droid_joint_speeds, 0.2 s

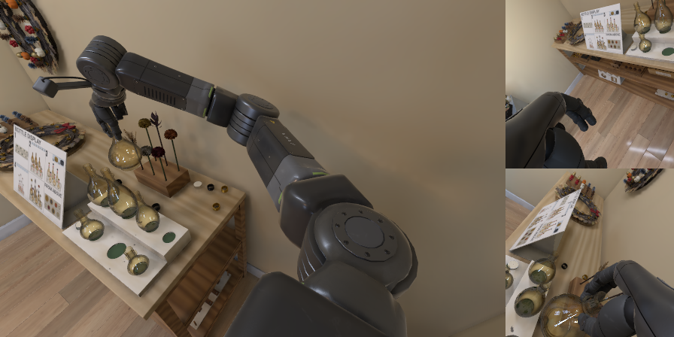R joints 90 42 -67 78 59 -83 40, 621 -289 1195, 3 0 -100, 99 -17 3, 13, tips 14 34 123, 23 62 125, 5 62 124, -10 43 55, -22 42 51. L joints 112 80 -86 108 97 -77 8, 422 361 1224, 0 -1 -100, -92 38 0, 44, tips 15 -17 124, 24 -77 125, 6 -76 125, -10 -40 66, -21 -39 59. Torso joints 383. Base. Head -57 40. Camera 39 -71 1485, 42 -65 -64, -84 -54 0

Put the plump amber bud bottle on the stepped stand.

[-0.05, -0.21, 0.09, 0.02, 0.21, 0.16, -0.46, 1.00, 0.000, 0.000, 0.000, 0.000, 0.000, 0.000, 0.000, -0.005, -0.005, 0.000, 0.000, 0.000, 0.000, 0.000, 0.000, 0.00, 0.00, 0.00, 0.00, 0.00, 0.00, 0.00, 0.54, 0.000, 0.000, 0.000, 0.000, 0.000, 0.000, 0.000, 0.000, 0.000, 0.000, 0.000, 0.000, 0.000, 0.000, 0.000, 0.000, 0.000, 0.000, 0.00, 0.00, 0.00]
